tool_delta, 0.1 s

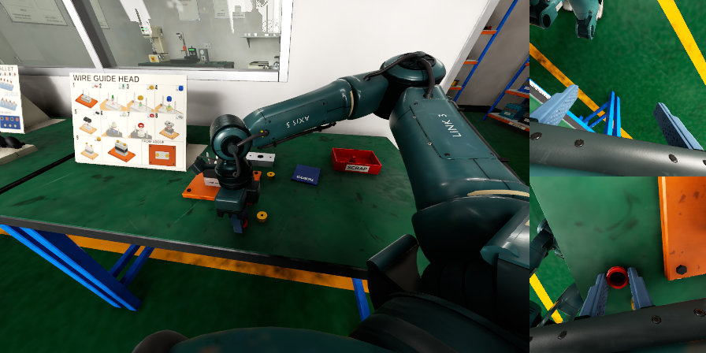R -56 331 267, 0 100 -1, 15 1 99, 30. L -452 104 -61, 0 100 0, -88 0 -47, 110. Base. Head -28 37. Camera 345, 0 60 80, 100 0 0

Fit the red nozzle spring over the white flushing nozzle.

R500500491500500500471 B500500500
